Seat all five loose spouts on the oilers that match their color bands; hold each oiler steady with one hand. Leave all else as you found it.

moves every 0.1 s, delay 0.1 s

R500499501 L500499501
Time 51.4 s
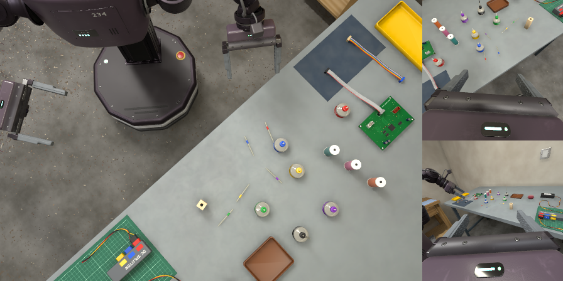C581 R413691291596515478477508403110e299727343 L528706323514577437401510491110e530689431

R500498501 L500498501
R499494501e500494500 L499494501e500494500
R499488501e500488501 L499488501e500488500
R499482501e500482501 L500482501e501482500
R500477501e500479499 L500477501e501478499
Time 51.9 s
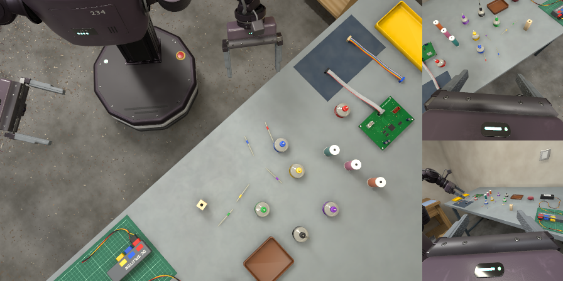C581 R412687291596515478477508403110e299725343 L528703323514577437401510491110e530686431

R500473501e501477496 L499473501e501476498
R499476501e500479498 L499476501e501478499
R499480501e500480500 L500479501e500480499
R500480501e500481500 L500480501e500481499
R500480501e500481500 L500481501e500481500
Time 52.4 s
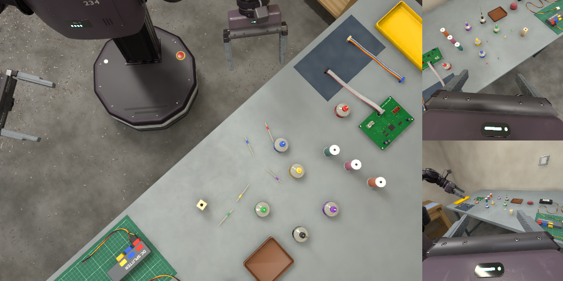C581 R412675291596515478477508403110e299713342 L528690323514577437401510491110e530674431

R499480501e500481500 L499480501e500480500
R499481502e500482500 L499480501e501481500
R499482502e500482500 L500482501e501482499
R500482501e500483500 L500482501e501483500
R500482501e500482500 L500482501e500482500
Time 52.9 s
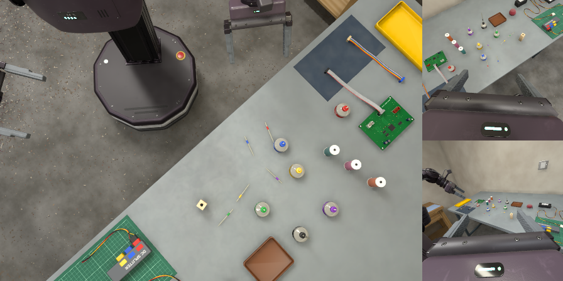C581 R412664291596515478477508403110e299702342 L528680323514577437401510491110e530663431

R500481501e500482500 L499482501e500482500
R499481501e501482500 L499481501e501482500
R499480501e501481500 L499480501e501480500
R500480501e500480501 L500480501e500479500
R500479502e500479500 L500479502e500479500
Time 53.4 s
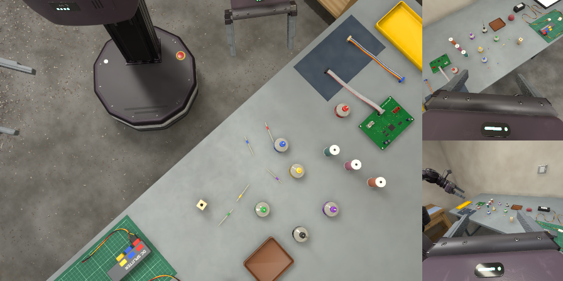C581 R412654291596515478477508403110e299692342 L528669323514577437401510491110e530653431

R499481502e500480501 L500480502e500480500
R499485501e499482503 L499484501e500482501
R500491501e500488503 L499491501e500489501
hold
hold
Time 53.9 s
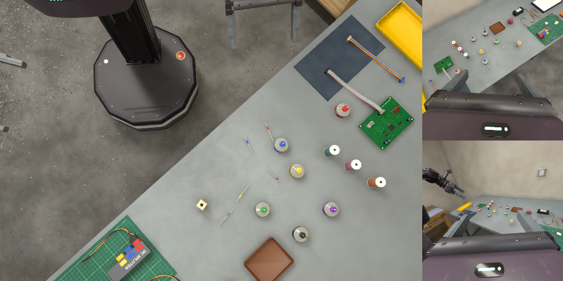C581 R413646291596515478477508403110e299682343 L528662323514577437401510491110e530644431

hold
R499498501
hold
L500502498500499500460
L503511488500498500460e499489498
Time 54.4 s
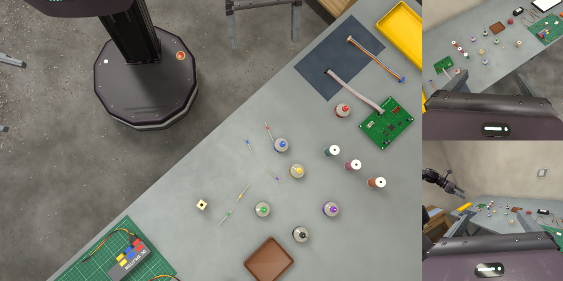C581 R413646291596515478477508403110e299682343 L528662323514577437401510491110e530644431

L505521478500497500460e502484491
L506528471499495501500
L507533466499494501460
L508535465499494501460
L508534466499493501460
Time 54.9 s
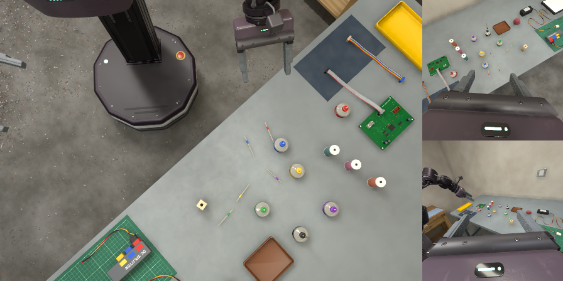C581 R412646290596515478477508403110e299682343 L531676308518577439402509483073e535638423

L508534467499493501460
L508535467499493500461
L508535467499492500500
L508535466499491501500
L508535467499491501500
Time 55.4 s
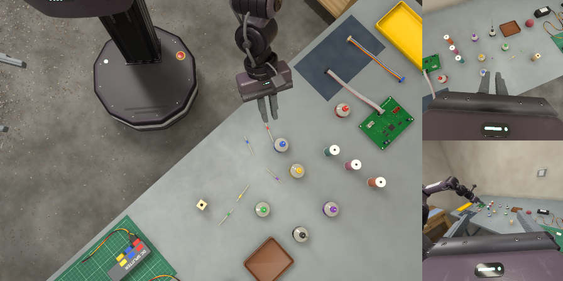C581 R413646291596515478477508403110e299682343 L536696289525577441405507469012e546641401

L509536468500490501500
L509537469500489501500
L509537470499488501500
L509537471499487502500e495539462
L509538473499485502500e492534463
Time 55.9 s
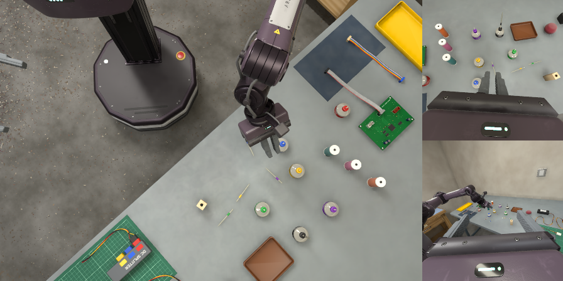C581 R413646290596515478477508403110e299682343 L542716272534578447413504451012e551663377

L509535476499484502500e489531465
L508531482499484502500e487529470
L506523490499486501500e489521478
L503513496499490501500
L501504499499495500500
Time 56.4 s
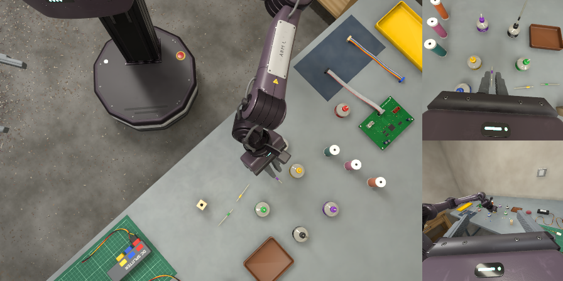C581 R413646290596515478477508403110e299682343 L546733261544579457429500429012e546678362

hold
hold
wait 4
L499498502
hold
hold
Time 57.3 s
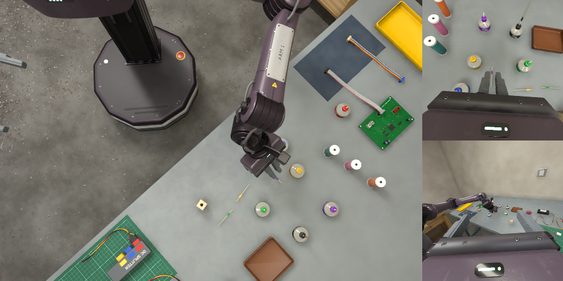C581 R413646290596515478477508403110e299682343 L546734261545579457431500427012e545679360

L505507497
L509516492500501500500
L511519490
L511518491500501501500
L508516493
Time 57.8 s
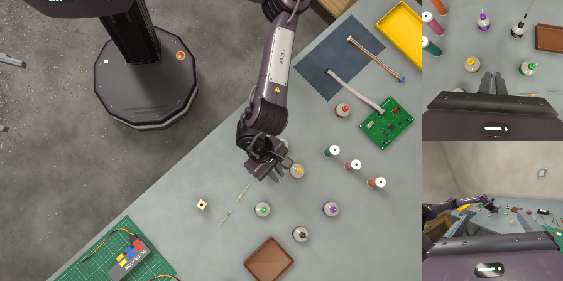C581 R413646290596515478477508403110e299682343 L550739258545579457431500428012e544681360

L506512494
L504508496
L503505498
L502502499
L500501500
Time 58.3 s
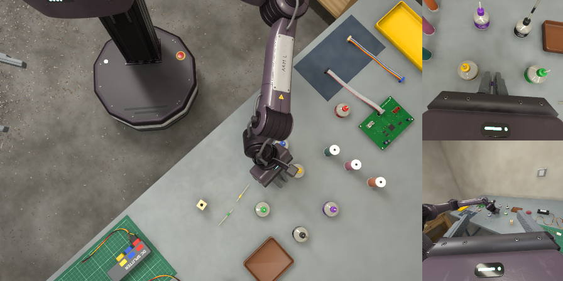C581 R413646290596515478477508403110e299682343 L553746255544579457430500428012e543682359

hold
hold
hold
L500501500500500500488
hold
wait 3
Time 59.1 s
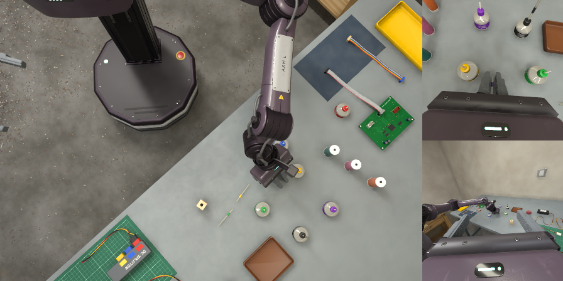C581 R412646291596515478477508403110e299682343 L554746255544579457430500428012e543683358

hold
hold
hold
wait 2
R500500501505501500500 L500490501
R501501500511503499460 L499480501
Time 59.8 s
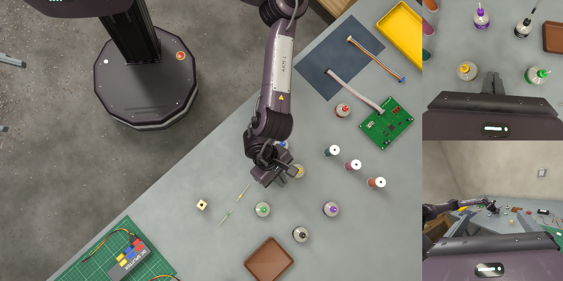C581 R412646291596515478477508403110e299682343 L554746254544579457430500428004e543683358

R502503498515504499460 L497473500498502505500
R503505496516504499460 L493473498497504510500
R505507493517505498500 L487474495496506513500
R506509489518505498500 L480476491496507515500
R508512486518505498500 L473478488496507516500
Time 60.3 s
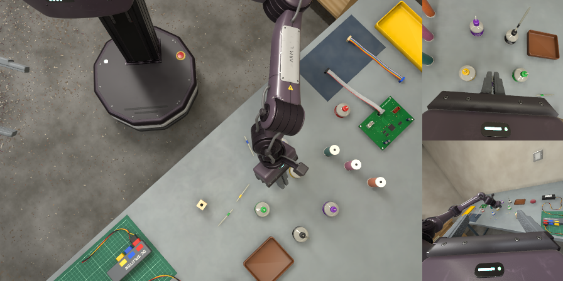C581 R415648288595519476471535411110e301682339 L550734253531582452427488433004e545679360

R511514484517505499500 L467478485495507516500
R513516482517506499460 L463479483495507516500
R515517480517506498460 L460479482496507516500
R517520477517506498460 L456479480496507516500
R518522474517506498471 L454480479495507516500
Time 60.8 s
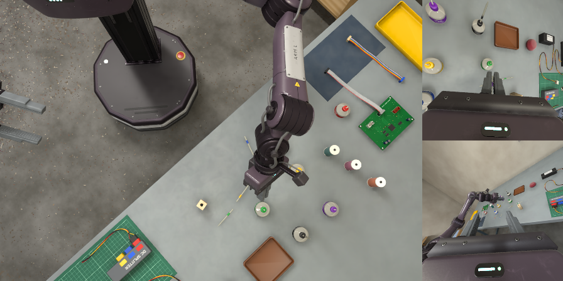C581 R422657278593525474464563431053e308685329 L532722244499582443427461445004e544679356

R521524472516507498500 L453481478495507516500
R523526470516507498500 L452482478495506516500
R524527468516507498500 L452483478495506515500
R525528467516507498500 L453485479495507515500
R527528468515507498500 L454485480495507516500
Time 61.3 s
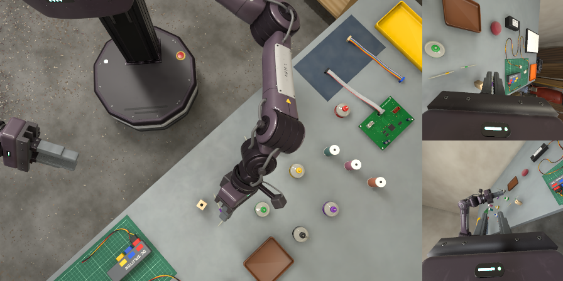C581 R434671261591530472460582459024e321690319 L507713231468572438436436458004e537683345

R527528468514507498500 L456487481496507516500
R527527468514507497500 L460489482495507516500
R528526468514507497500 L464490483495507516500
R529527468513507498500 L468492487495507516500
R529526469513507498500 L474494489495506515500
